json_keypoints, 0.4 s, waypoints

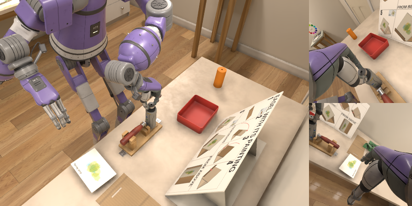R 317 -365 208, 0 0 -100, 100 0 0, 96, tips 15 -12 123, 21 106 124, 4 106 125, -13 107 122. L 474 -86 146, 0 1 -100, -15 -99 -1, 10, tips 16 -29 124, 15 -63 126, 7 -45 63, -11 -43 56. Base. Camera 887 -520 803, -46 50 -74, 72 69 2
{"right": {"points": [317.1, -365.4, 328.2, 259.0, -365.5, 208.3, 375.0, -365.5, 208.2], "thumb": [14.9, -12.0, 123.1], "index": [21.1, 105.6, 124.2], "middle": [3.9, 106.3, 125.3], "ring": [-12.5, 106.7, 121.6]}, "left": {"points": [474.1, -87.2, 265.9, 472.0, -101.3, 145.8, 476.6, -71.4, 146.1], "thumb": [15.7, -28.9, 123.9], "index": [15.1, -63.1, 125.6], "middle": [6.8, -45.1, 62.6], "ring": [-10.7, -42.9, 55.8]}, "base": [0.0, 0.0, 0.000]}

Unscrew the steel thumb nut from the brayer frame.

{"right": {"points": [317.1, -365.2, 328.5, 259.1, -365.2, 208.5, 375.1, -365.2, 208.5]}, "left": {"points": [474.3, -87.1, 266.2, 473.2, -103.5, 146.1, 475.9, -69.3, 146.3], "thumb": [15.0, -25.9, 124.1], "index": [15.0, -66.2, 125.7], "middle": [6.8, -45.2, 62.7], "ring": [-10.8, -42.9, 55.8]}}
